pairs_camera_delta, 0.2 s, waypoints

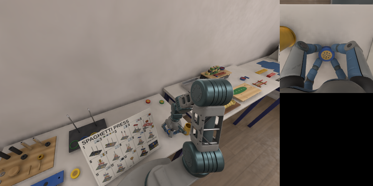R 233 293 806, 0 77 64, -95 -20 24, 44, tips 0 -31 158, 32 0 158, 0 32 158, -31 0 158. Base. Camera 762, 0 -77 -64

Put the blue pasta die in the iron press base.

position x=+0 y=-2 z=-2 grip=-17 thumb thumb_x=+0 thumb_y=+13 thumb_z=-6 index index_x=-19 index_y=+0 index_z=-9 middle middle_x=+0 middle_y=-20 middle_z=-9 ring ring_x=+20 ring_y=+0 ring_z=-8 | base forward=+0 left=+0 turn_left=+0.0
